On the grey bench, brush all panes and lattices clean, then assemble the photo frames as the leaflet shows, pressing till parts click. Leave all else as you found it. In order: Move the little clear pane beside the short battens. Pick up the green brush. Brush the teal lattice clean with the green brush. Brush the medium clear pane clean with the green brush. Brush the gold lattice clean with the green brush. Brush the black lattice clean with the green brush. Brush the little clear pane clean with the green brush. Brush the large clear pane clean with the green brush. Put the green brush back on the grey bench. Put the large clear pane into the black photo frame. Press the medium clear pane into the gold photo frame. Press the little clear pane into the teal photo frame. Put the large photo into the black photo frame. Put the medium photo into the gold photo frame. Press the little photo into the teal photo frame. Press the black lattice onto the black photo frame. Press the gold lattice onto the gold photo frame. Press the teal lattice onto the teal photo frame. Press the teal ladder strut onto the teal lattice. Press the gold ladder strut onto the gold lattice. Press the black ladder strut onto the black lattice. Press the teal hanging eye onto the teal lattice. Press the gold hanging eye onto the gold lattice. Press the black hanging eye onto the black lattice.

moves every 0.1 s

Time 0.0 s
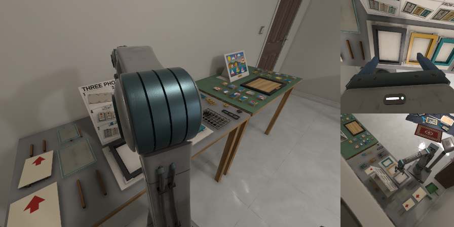C534 R459585371500600500566500575110e493522291 E452535

hold
R500499500
R500496500e500496500
R500492500e500491500
R500487500e500486500
R500484500e500483500
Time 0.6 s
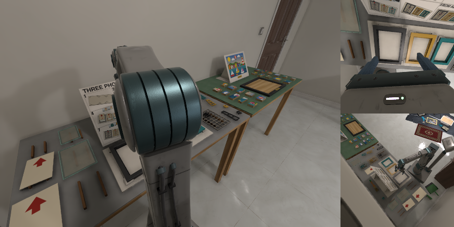C534 R459585371500600500566500575110e493522291 E452535

R500480500e500480500
R500476500e500478500
R500472500e500478500
R500474500e500478500
R500476500e500478500
